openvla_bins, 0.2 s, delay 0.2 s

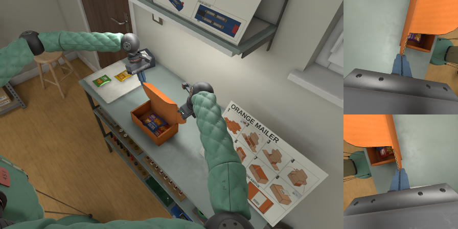R 60 8 1011, -24 42 88, 75 -50 44, 2. L -144 -162 1154, 23 80 56, -72 52 -46, 2. Base. Camera 948, 0 -64 -77

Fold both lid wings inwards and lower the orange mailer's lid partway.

122 131 126 128 148 150 0 124 132 124 128 108 106 0 128 128 128
